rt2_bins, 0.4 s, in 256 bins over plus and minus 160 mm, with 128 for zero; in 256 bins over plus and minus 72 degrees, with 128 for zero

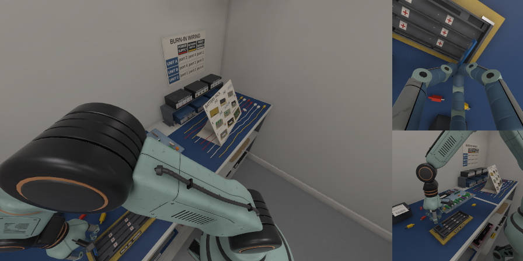R 346 359 73, -2 -1 -100, 5 100 -1, 0, tips 0 -9 147, 6 5 146, -6 5 146. Base. Camera 26 149 680, 47 -53 -70, -75 -66 0

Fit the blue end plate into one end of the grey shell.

0 121 139 121 128 128 131 255 128 128 128 128 128 128 128 128 128 128 128 128
